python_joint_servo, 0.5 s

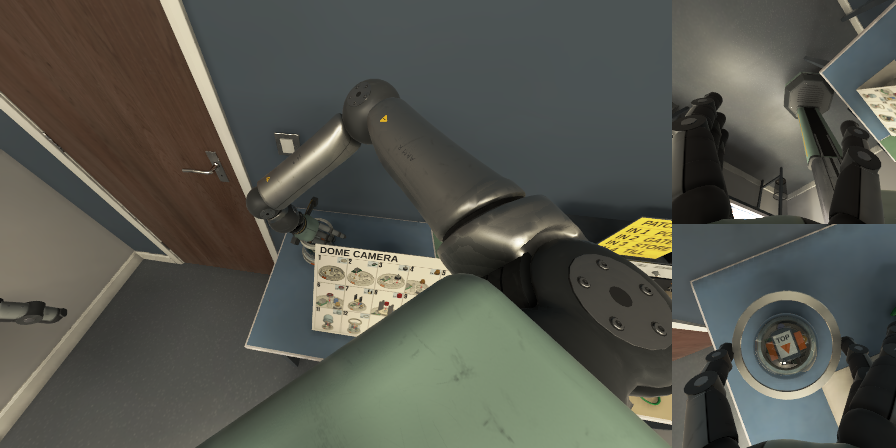R joints 98 13 -130 95 -75 -15 -39, 554 -216 129, 25 -44 -86, -85 -53 2, 118, tips 0 -66 147, 23 103 128, 0 70 146, -23 102 130. L joints 162 53 -133 128 -84 42 -118, 381 302 466, 0 0 -100, 0 -100 0, 126, tips 0 76 145, 23 -74 147, 0 -74 147, -23 -74 147. Torso joints 858. Base. Camera 119 -37 757, 53 -32 -78, -52 -86 0
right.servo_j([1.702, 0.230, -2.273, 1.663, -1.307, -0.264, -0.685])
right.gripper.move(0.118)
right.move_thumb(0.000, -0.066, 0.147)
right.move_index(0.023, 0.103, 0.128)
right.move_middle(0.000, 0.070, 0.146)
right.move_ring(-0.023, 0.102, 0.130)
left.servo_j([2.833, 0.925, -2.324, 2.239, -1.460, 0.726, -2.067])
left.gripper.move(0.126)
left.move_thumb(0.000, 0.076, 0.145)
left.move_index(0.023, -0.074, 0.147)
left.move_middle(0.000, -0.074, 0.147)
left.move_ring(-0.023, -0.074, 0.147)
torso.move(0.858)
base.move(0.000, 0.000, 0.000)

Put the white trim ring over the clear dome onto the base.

right.servo_j([1.550, 0.182, -2.326, 1.504, -1.210, -0.333, -0.735])
right.gripper.move(0.103)
right.move_thumb(0.000, -0.049, 0.150)
right.move_middle(0.000, 0.049, 0.151)
right.move_ring(-0.023, 0.103, 0.128)
left.servo_j([2.832, 0.924, -2.324, 2.238, -1.459, 0.726, -2.066])
